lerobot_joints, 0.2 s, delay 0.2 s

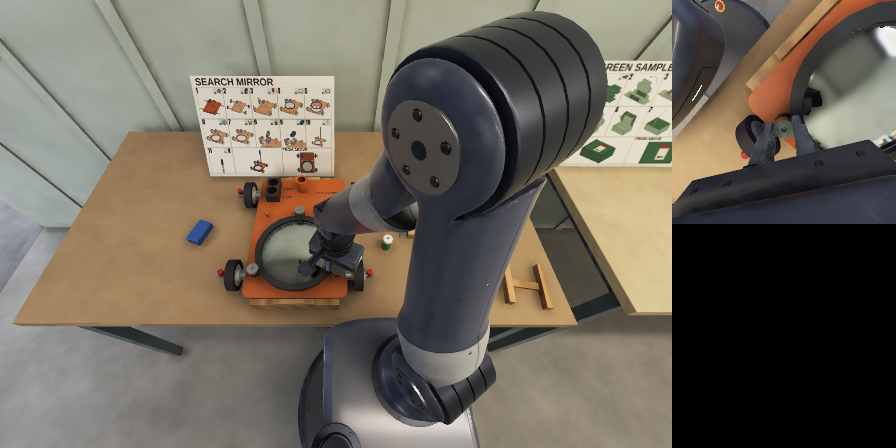R joints -33 24 123 1 33 59, 291 153 83, 0 0 -100, 44 90 0, 25. Torso joints 463. Base. Head 0 57. Camera 10 153 716, 54 0 -84, 0 -100 0
{"j1.pos": -33.2, "j2.pos": 23.6, "j3.pos": 123.3, "j4.pos": 0.5, "j5.pos": 33.2, "j6.pos": 59.0, "grip.pos": 23, "t1.pos": 462.9, "forward.pos": 0.0, "left.pos": 0.0, "turn_left.pos": 0.0, "pan.pos": 0.0, "tilt.pos": 57.0}

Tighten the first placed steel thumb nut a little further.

{"j1.pos": -33.3, "j2.pos": 23.6, "j3.pos": 123.2, "j4.pos": 0.5, "j5.pos": 33.4, "j6.pos": 62.8, "grip.pos": 0, "t1.pos": 462.9, "forward.pos": 0.0, "left.pos": -0.2, "turn_left.pos": 0.0, "pan.pos": -0.1, "tilt.pos": 57.0}
